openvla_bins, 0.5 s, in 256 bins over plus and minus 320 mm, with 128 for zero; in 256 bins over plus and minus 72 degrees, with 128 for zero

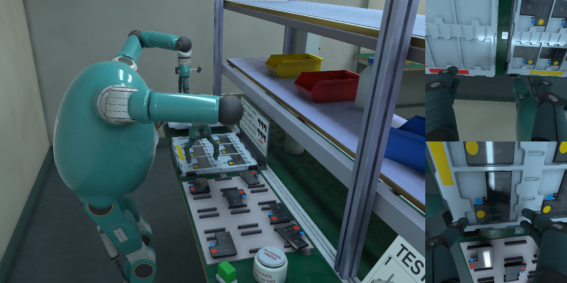R -40 66 1476, 9 92 38, 97 -18 19, 92, tips 0 -58 145, 12 52 147, -12 51 146. L -134 -226 1735, -2 91 42, 23 41 -88, 126, tips 0 75 145, 12 -74 147, -12 -74 147. Base. Camera 709, 1 -91 -40

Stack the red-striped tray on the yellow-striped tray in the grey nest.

128 123 126 128 128 128 176 128 130 128 128 128 128 128 128 128 128 128 128 128 128 128 255 128 128 128 128 128 128 128 128 128 128 128 128
